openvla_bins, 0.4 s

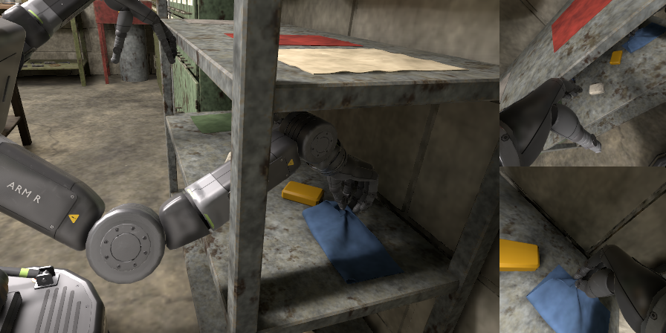R 196 71 688, 13 84 53, 85 -37 38, 0, tips 15 39 124, 23 50 126, 4 50 126, -12 47 122, -27 49 109. L -230 -237 742, -5 90 44, -95 10 -29, 96, tips 15 12 123, 21 -106 124, 4 -106 125, -13 -107 122, -28 -104 102. Camera 1023, 4 -90 -44

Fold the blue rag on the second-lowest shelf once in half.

117 148 148 118 117 140 0 128 128 128 128 128 128 128 128 128 128 128 128 128 128 128 128 128 128 128 128 128 255 128 128 128 128 128 128 128 128 128 128 128 128 128 128 128
